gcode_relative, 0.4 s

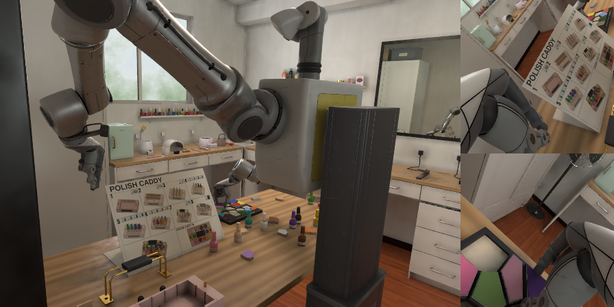R 668 -272 29, 3 1 -100, 98 18 3, 21, tips 14 24 134, 16 73 135, 7 48 68, -11 46 60. L 405 452 330, 2 -2 -100, -75 66 -3, 0, tips 17 -41 133, 20 -54 135, 7 -47 74, -11 -44 65. Base. Camera -406 760 579, 69 -70 -19, -71 -71 3

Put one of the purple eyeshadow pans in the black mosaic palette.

T1 G91 G1 X0.0 Y0.0 Z0.0 A0.0 B0.0 C0.0 S23.2
T1 M100 (thumb) 0.9 -13.8 2.9
T1 M100 (index) -1.8 14.1 2.8
